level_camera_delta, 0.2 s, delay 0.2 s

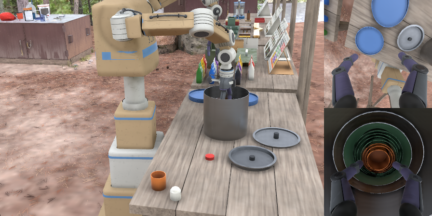R 264 605 1545, 1 100 1, 45 -1 89, 71, tips 0 -44 146, 0 43 146. L 257 469 1963, -1 100 0, 26 0 -96, 99, tips 0 58 146, 0 -57 147. Base. Camera 722, -1 36 93, 100 3 0

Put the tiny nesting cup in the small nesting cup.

R498416496500500500477t500508500i500490499 L500500500500500500501t500500500i500500500 B500500500
